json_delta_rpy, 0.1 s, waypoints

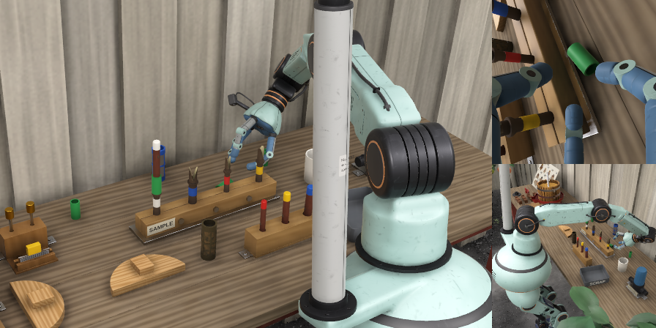R 537 -60 68, -26 75 -61, 19 -58 -79, 44, tips 0 -30 147, 26 15 147, -26 15 146. Base. Camera -810 903 1046, 69 -51 -51, -56 -83 5

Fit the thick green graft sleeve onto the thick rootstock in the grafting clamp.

{"arm": {"position": {"x": -0.3, "y": -0.2, "z": 0.1}, "rotation": {"roll": 0.0, "pitch": -0.1, "yaw": 0.0}, "grip": 0.30, "thumb": {"thumb_x": 0.0, "thumb_y": 2.0, "thumb_z": 0.0}, "index": {"index_x": -2.0, "index_y": -1.1, "index_z": 0.0}, "middle": {"middle_x": 1.8, "middle_y": -1.0, "middle_z": 0.0}}, "base": {"forward": 0.0, "left": 0.3, "turn_left": 0.0}}
